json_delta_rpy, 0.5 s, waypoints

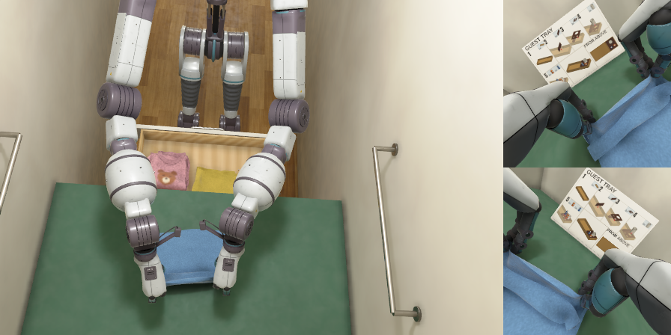R 915 -116 866, 1 0 -100, 98 18 1, 0, tips 21 41 153, 33 56 153, 6 57 153. L 880 81 864, 1 0 -100, -100 3 -1, 0, tips 19 -52 154, 35 -66 156, 5 -65 155. Base. Camera 1249 18 2385, -46 9 -88, -2 99 11

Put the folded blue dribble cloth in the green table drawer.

{"right": {"position": {"x": -94.9, "y": -3.7, "z": 71.8}, "rotation": {"roll": 1.0, "pitch": -5.8, "yaw": 0.0}, "thumb": {"thumb_x": 3.4, "thumb_y": 23.0, "thumb_z": -8.4}, "index": {"index_x": -4.4, "index_y": -10.9, "index_z": -4.9}, "middle": {"middle_x": 1.2, "middle_y": -4.7, "middle_z": -2.5}}, "left": {"position": {"x": -81.8, "y": 2.8, "z": 70.7}, "rotation": {"roll": -0.1, "pitch": -5.9, "yaw": -0.4}, "thumb": {"thumb_x": 4.8, "thumb_y": -29.0, "thumb_z": -12.1}, "index": {"index_x": -5.5, "index_y": 18.8, "index_z": -7.9}, "middle": {"middle_x": 1.4, "middle_y": 10.7, "middle_z": -5.1}}, "base": {"forward": 0.0, "left": 0.1, "turn_left": 0.0}}
